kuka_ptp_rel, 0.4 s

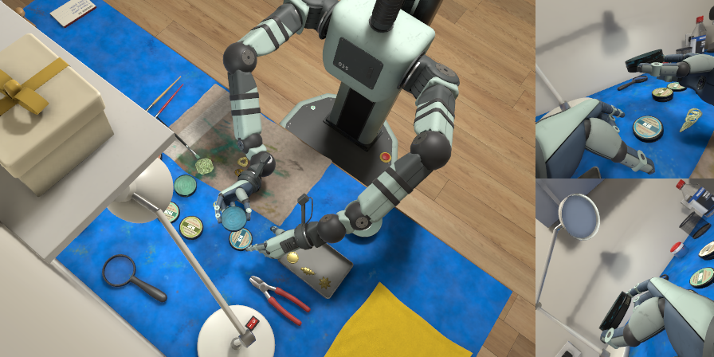R joints 98 9 48 75 -32 63 23, 706 22 136, 68 69 26, 71 -70 0, 38, tips 12 5 104, 12 72 105, 6 38 52, -8 36 47. L joints 118 20 24 71 -17 -15 -5, 680 96 48, 2 -62 -79, -98 15 -14, 53, tips 13 5 105, 13 -84 105, 5 -37 62, -8 -34 55. Torso joints 516. Camera 1026 291 1291, -36 -21 -91, -62 78 6

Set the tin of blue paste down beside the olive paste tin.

R: PTP_REL {A1 -0.06, A2 -0.02, A3 0.05, A4 -0.11, A5 0.07, A6 -0.08, A7 0.04}
R: GRIP(22.7)
L: PTP_REL {A1 10.49, A2 -2.53, A3 1.68, A4 6.41, A5 14.11, A6 3.37, A7 14.86}
L: GRIP(53.2)
